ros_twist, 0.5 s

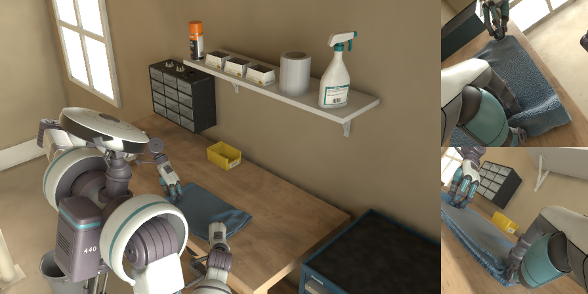R 483 30 32, 46 45 -77, 54 54 64, 0, tips 21 47 155, 30 67 156, 6 65 155. L 511 385 32, 1 -3 -100, -4 100 -3, 21, tips 21 -35 153, 29 -78 155, 6 -75 155. Camera -391 -1009 1255, 57 65 -50, 74 -67 -3

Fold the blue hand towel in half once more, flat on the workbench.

right_twist: {linear: {x: 0.000, y: 0.000, z: 0.000}, angular: {x: 0.00, y: 0.00, z: 0.00}}
right_gripper: {position: 0.000}
right_thumb: {thumb_x: 0.000, thumb_y: 0.000, thumb_z: 0.000}
right_index: {index_x: 0.000, index_y: 0.000, index_z: 0.000}
right_middle: {middle_x: 0.000, middle_y: 0.000, middle_z: 0.000}
left_twist: {linear: {x: 0.000, y: -0.003, z: 0.001}, angular: {x: 0.00, y: 0.00, z: 0.00}}
left_gripper: {position: 0.000}
left_thumb: {thumb_x: 0.000, thumb_y: -0.007, thumb_z: 0.000}
left_index: {index_x: 0.000, index_y: 0.019, index_z: -0.001}
left_middle: {middle_x: 0.000, middle_y: 0.018, middle_z: 0.001}
